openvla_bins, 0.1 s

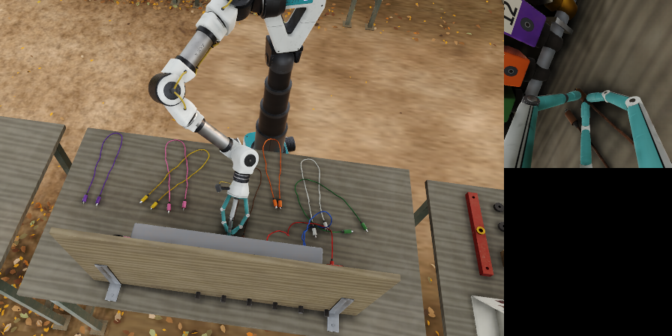R -82 239 1513, -20 95 23, 12 -21 97, 11, tips 0 -21 200, 7 -1 197, -7 -1 196. Base. Camera 1426, 5 -53 -85

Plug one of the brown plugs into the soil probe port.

127 124 122 128 128 128 22 128 128 128 128 128 128 128 128 128 128 128 128
